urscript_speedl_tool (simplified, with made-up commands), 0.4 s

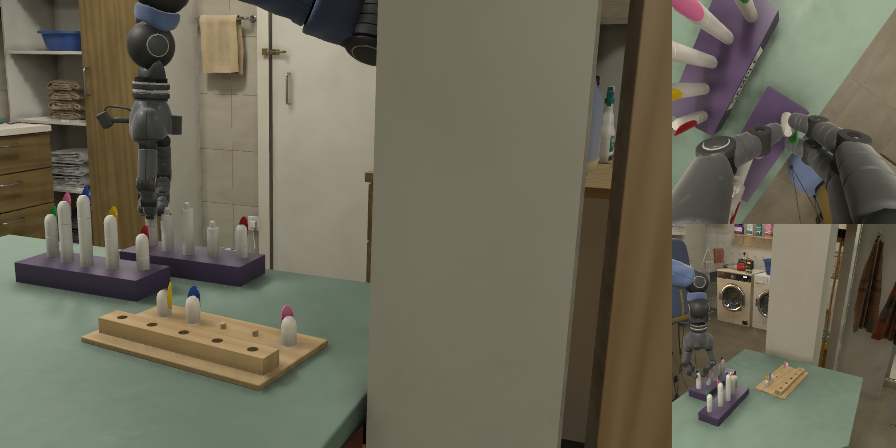R -310 235 1174, -4 100 0, -11 0 99, 3, tips 0 -13 175, 15 14 177, -15 12 177. Camera 341, 0 22 98, 100 -2 0

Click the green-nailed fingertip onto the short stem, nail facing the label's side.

speedl(in_tool([-0.002, 0.001, -0.001, 0.00, 0.00, 0.00]), a=5)
rq_move(255)
set_thumb([0.000, -0.010, 0.005])
set_index([0.000, 0.010, 0.004])
set_middle([0.000, 0.011, 0.004])
